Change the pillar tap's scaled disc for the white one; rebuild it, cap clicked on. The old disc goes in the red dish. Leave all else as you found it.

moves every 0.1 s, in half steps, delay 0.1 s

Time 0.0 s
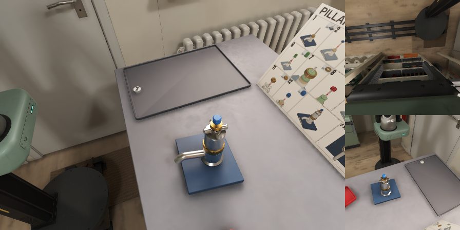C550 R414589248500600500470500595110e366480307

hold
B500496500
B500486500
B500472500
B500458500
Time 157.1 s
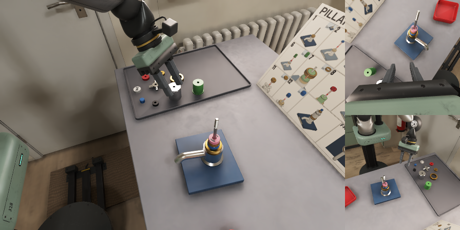C550 R498588341537590477447500416039e420496294

R557450425
R558458423
R558470423
R555484426
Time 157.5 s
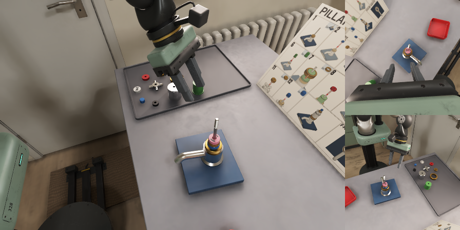C550 R510578324537590477447500415043e420495286

R544508442
R530528461
R516528482
R506522493
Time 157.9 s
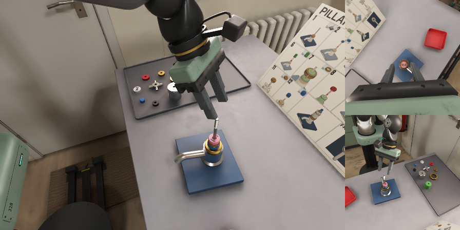C550 R519580313537590477447500416043e424498282

R500512500
hold
hold
hold
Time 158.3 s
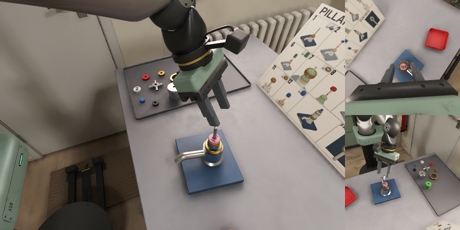C550 R519583313537590477447500415043e425499283

hold
R500512500
R500528500
R500552500
R500568500
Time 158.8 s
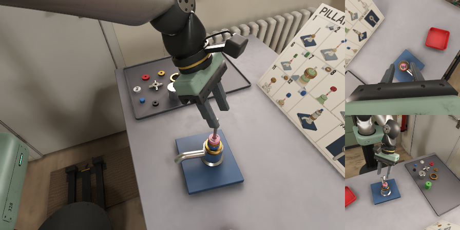C550 R519587313537590477446500416043e426500283

R500570500e525524501
R500560500
R498546499
R499534502
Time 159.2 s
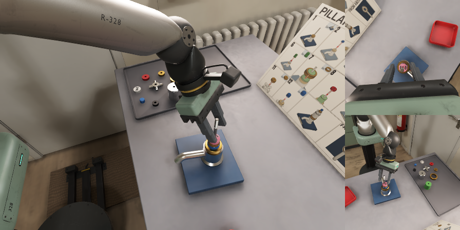C550 R519601313537590477447500415043e431505284

R500522500
R501514498
R500508500
hold
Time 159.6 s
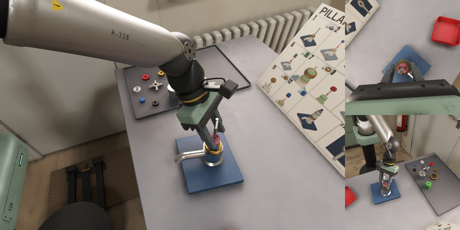C550 R519606313537590477447500415043e432506284

hold
R500498500500500500460
R500500500500500500460
R500500500500500500474
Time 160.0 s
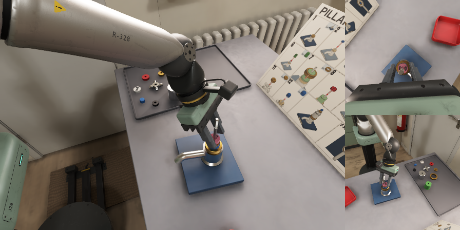C550 R519606313537590477447500415025e432506284

hold
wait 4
R498484499
R500462500
R500438500
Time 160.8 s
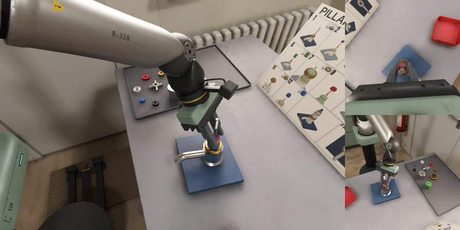C550 R519603313537590477447500416025e431505284

R500420500
R500412500
R497414503
R491426516
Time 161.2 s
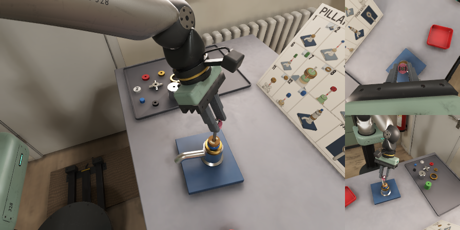C550 R519586313537590477447500415025e425499282

R478442533
R462474558
R450502577
R445520588
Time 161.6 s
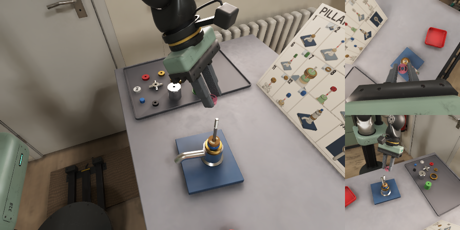C550 R513576323537590477447500415025e420496287

R443526588e499504537
R443530588
R443532588
R443532588
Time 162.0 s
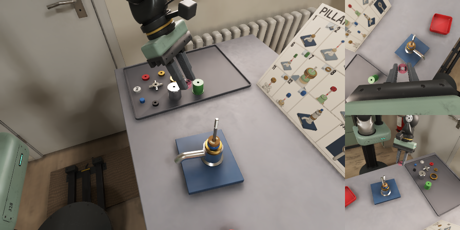C550 R500582342537590477446500416025e420497296

R444532586
R444532586
R446534586
R446532586
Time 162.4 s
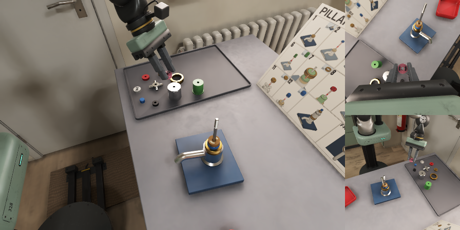C550 R488589361537590477446500416025e420500308

R444534586
R444534586
R446534586e503536559
R446534586
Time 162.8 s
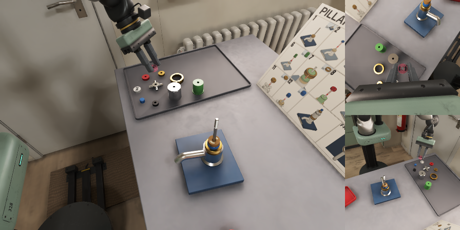C550 R475597380537590476446500416025e420507321

R444534586
R443534588
R444534586
R446534584
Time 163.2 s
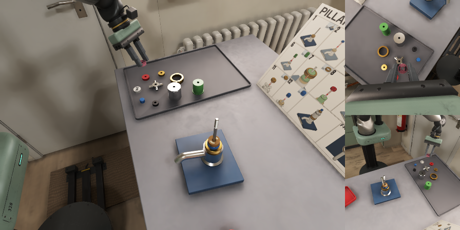C550 R463604400537590476446500416025e417517335

R446534584
R451544575
R459554561
R477558537
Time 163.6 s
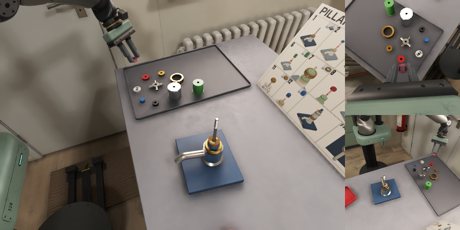C550 R451613417537590476446500416025e412530349

R492556514
R499544502
R500526500
R500510500
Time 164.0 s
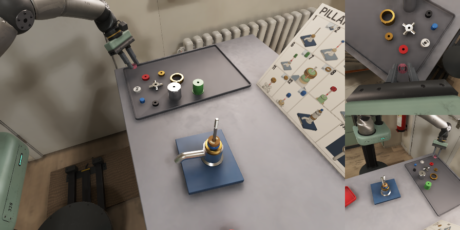C550 R450624420537590476446500416025e412535352

hold
hold
R500500500
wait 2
R500510500e506510500
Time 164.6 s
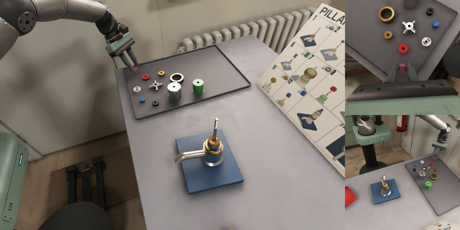C550 R449625420537590477447500415025e412535352

R500520500
R502524501
R500520500
R500518500
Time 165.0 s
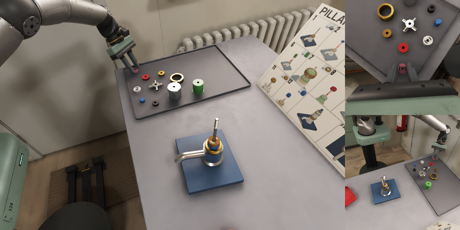C550 R450629420537590477447500415025e413539353

R500512500
R500506500
hold
hold
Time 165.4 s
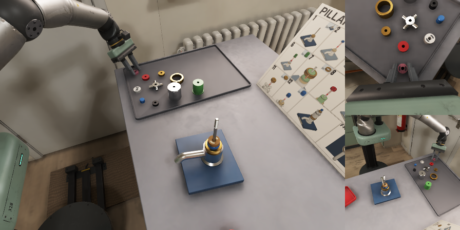C550 R450631420537590477447500415025e413539353

R500500500500500500517
hold
hold
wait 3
R500486500
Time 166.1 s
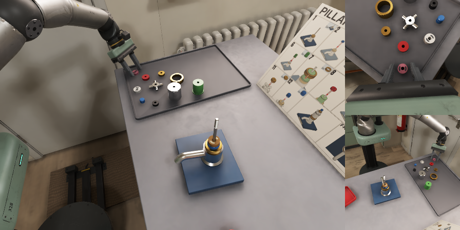C550 R450631420537590477447500415042e413539353

R500468500
R501438498
R504418493
R519420472
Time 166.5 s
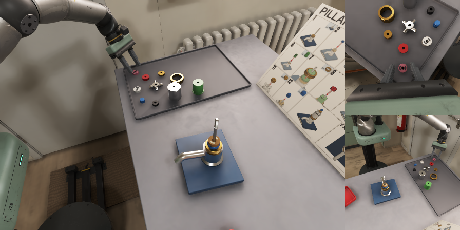C550 R450621420537590477447501415042e412532350

R534436447
R546452428
R553462418e530446432
R556466414
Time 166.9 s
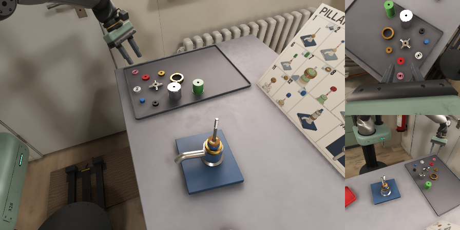C550 R458608407538590477447501415042e417519338

R557466412
R554466414
R556466414
R557466412
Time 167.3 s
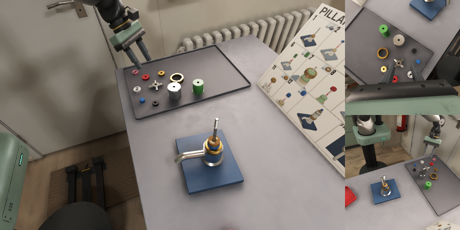C550 R470601388537590477447501415042e420509323

R554466414
R556466414
R557466412
R557466412
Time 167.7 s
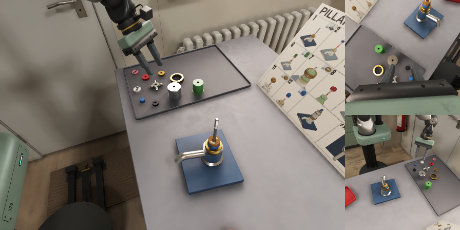C550 R483593369537590477447500415042e420501310

R554466414
R556466414e504484445
R557468412500500500503
R557468412
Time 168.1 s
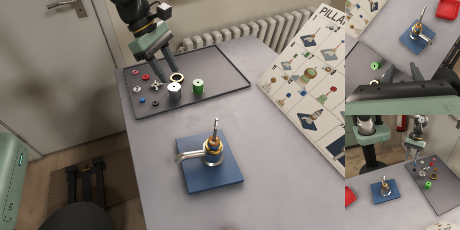C550 R495586350537590477447500415042e420497297

R556468414
R557470412
R557474412
R554480416
